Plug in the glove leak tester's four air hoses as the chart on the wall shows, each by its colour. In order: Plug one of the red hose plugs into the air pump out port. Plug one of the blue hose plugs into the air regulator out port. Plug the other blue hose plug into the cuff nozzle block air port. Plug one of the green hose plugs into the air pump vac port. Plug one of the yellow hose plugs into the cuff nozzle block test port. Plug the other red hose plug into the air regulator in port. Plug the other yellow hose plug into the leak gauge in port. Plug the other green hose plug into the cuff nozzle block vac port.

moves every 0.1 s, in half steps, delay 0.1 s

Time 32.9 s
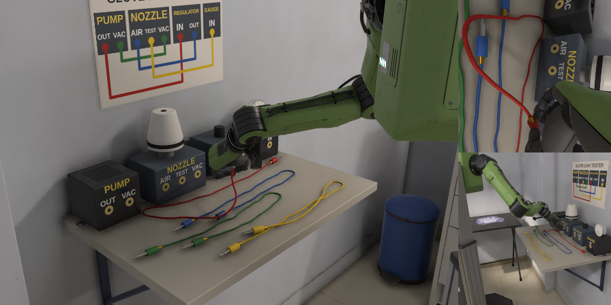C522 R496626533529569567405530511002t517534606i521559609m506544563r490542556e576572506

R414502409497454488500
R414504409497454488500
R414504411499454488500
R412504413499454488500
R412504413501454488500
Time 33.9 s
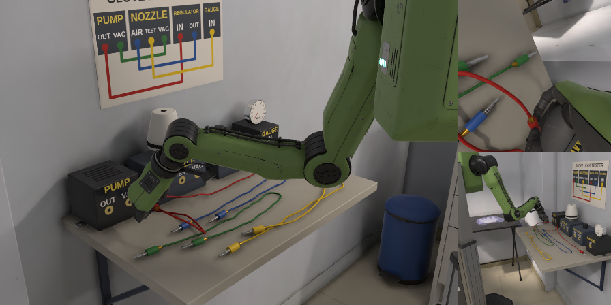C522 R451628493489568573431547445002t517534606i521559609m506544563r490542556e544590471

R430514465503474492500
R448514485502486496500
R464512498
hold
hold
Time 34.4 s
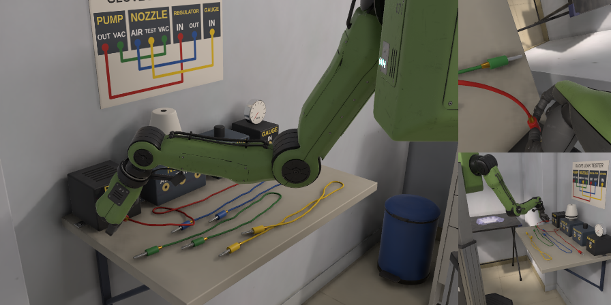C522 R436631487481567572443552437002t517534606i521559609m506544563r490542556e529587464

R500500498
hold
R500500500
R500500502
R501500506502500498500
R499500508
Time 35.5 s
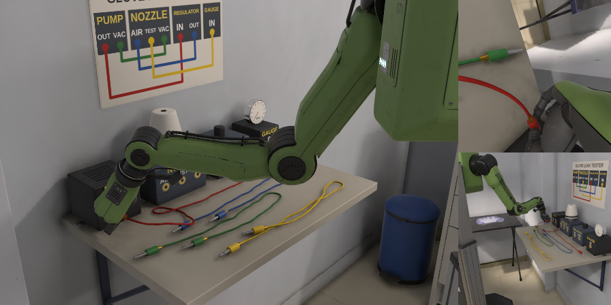C522 R435632490482566573443553437002t517534606i521559609m506544563r490542556e526585465

R494498503500500500500
R494500503
hold
R496500502
R500500500
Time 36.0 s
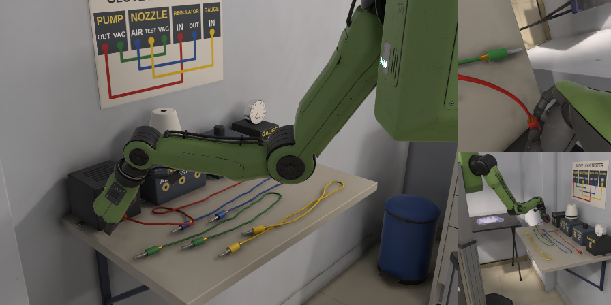C522 R435632490482566573444554437002t518535605i521559609m506544563r490542556e526585464

R504500496
R507500493498500502500
R509500489
hold
hold
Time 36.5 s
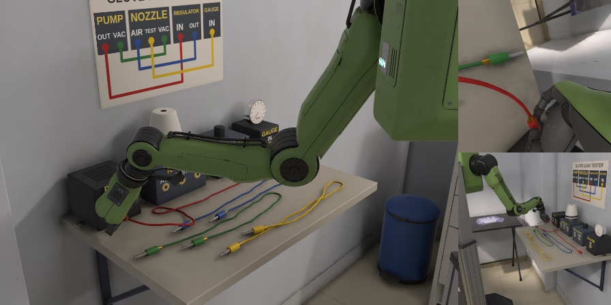C522 R436632488481567572443552437002t517535605i521559609m506544563r490542556e528586464

R500500500
hold
R500498500500500502500
R498496502499504508500
R496494504498508514500
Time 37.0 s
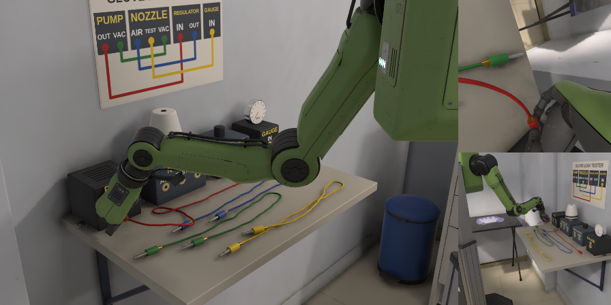C522 R436631488480566572441551437002t517534605i521559609m506544563r490542556e529587464

R495496507
R495498507
R493500507
R493500507
hold
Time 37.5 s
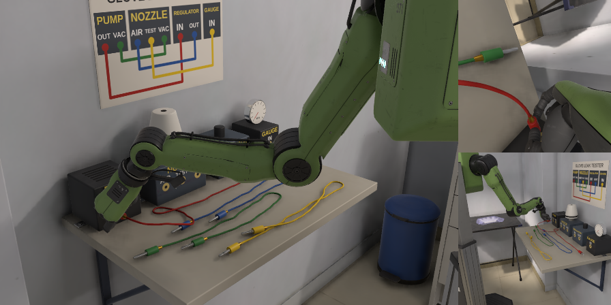C522 R435631490479566572437548438002t517534605i521559609m506544563r490542556e529587465

hold
R500498502500500500500
hold
hold
R500500500502498502500
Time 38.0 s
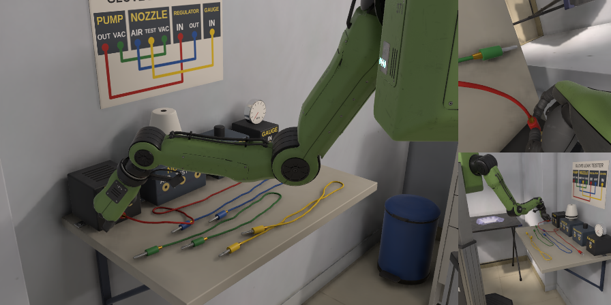C522 R434631490480566572437548439002t517534605i521559609m506544563r490542556e529586465

R498502500505492510500t503517491i501482488
R496506500510486519500t504521488i502478484m500501500
R496504502512482521500t504521487i503478483r500501500
R494500505514482517500t504522486i505477483
R491498507514484502500
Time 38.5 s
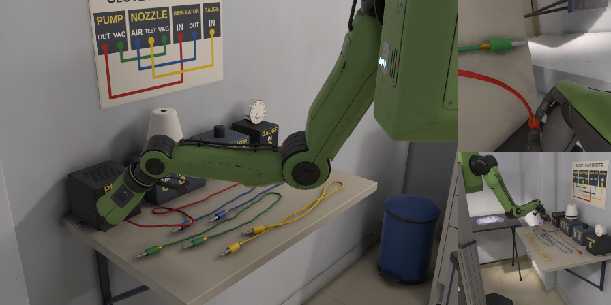C522 R433631490465558574438546436003t518534606i518559609m506545563r490543556e533588465

R487498511513488489500
R483498514510492485500
R485498514507494487500
R491500509
hold
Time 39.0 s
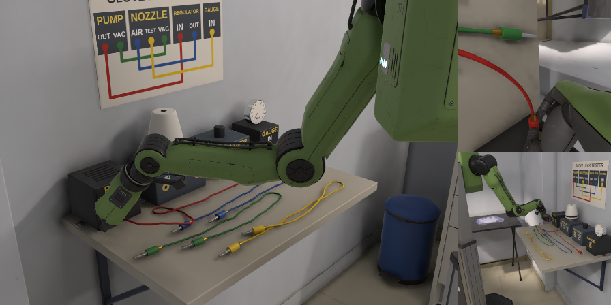C522 R431631492463554576448556435003t519534606i518559609m506545563r490543556e530587465

hold
R489500513505496491500
R486500516508492483500
R482500518508492485500
R480500520505494489500
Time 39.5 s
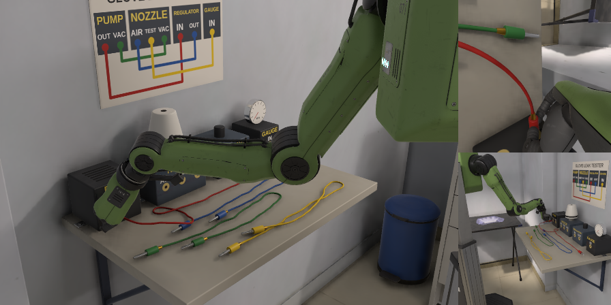C522 R430631493464554576456562435003t520534605i518559609m506545563r490543556e527585465

R480502522
R480502522502500498500
R482502522500504504500
R484504520497506508500
R492504515497508512500
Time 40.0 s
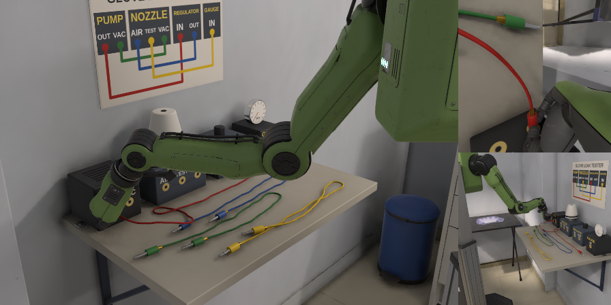C522 R428631495464554576455562436002t520535604i518560609m506545563r490543556e524584466

R495502511495508513500
R501502506494508515500
R506502499494508515500
R506502497495506511500
hold
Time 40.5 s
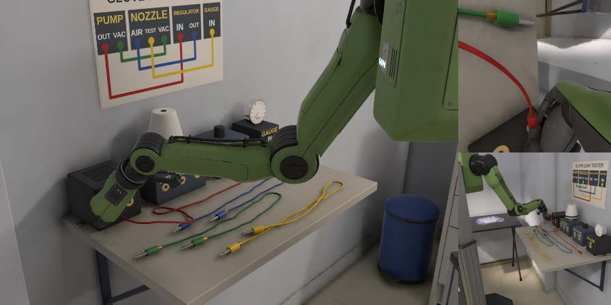C522 R428630495462553576445553436002t518536605i518560610m506545563r490543556e529586467

hold
Rt502516491i504481488
Rt500506497i501493496
R506504499t500499500i500501500
Rt500498500i500502500
Rt501496501i500504500
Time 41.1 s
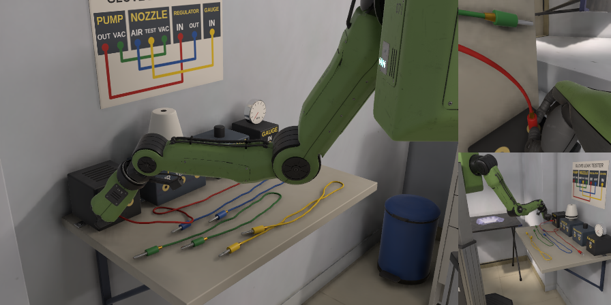C522 R428631495462553576444553436003t518535605i518560610m506545563r490543556e529586466

Rt500495501i499504499
Rt499493500i499508498m500499505r500498504
R500500498t499495500i499505499m500500506r500499505
R500500498500500500500i500502499m500500506r500499505
Rm500500505r500499505
